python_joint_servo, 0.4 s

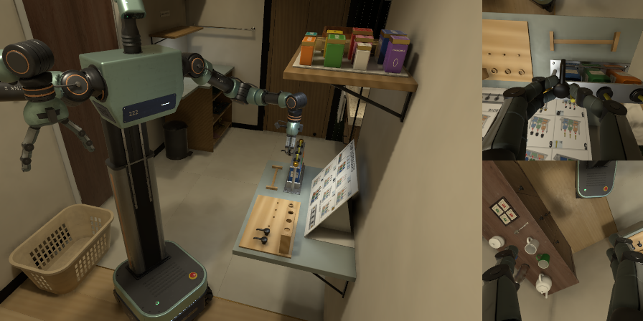R joints 27 99 126 -67 106 127, 331 -395 491, 0 0 -100, 0 100 0, 126, tips 0 -75 146, 12 74 147, -12 74 147. L joints 8 57 95 59 -100 -58, 441 502 205, 1 -3 -100, -45 89 -3, 14, tips 0 16 144, 12 -13 146, -12 -16 146. Torso joints 837. Base. Camera 1116 -590 882, -58 64 -51, 73 68 3
right.servo_j([0.466, 1.733, 2.198, -1.162, 1.853, 2.219])
right.gripper.move(0.126)
right.move_thumb(0.000, -0.075, 0.146)
right.move_index(0.012, 0.074, 0.147)
right.move_middle(-0.012, 0.074, 0.147)
left.servo_j([0.135, 0.996, 1.663, 1.034, -1.743, -1.018])
left.gripper.move(0.014)
left.move_thumb(0.000, 0.016, 0.144)
left.move_index(0.012, -0.013, 0.146)
left.move_middle(-0.012, -0.016, 0.146)
torso.move(0.837)
base.move(0.000, 0.000, 0.000)

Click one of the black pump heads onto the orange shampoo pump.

right.servo_j([0.463, 1.737, 2.198, -1.161, 1.849, 2.217])
left.servo_j([0.024, 1.258, 1.461, 1.294, -1.552, -1.197])
left.gripper.move(0.000)
left.move_thumb(0.000, -0.006, 0.133)
left.move_index(0.012, 0.006, 0.137)
left.move_middle(-0.012, 0.004, 0.137)
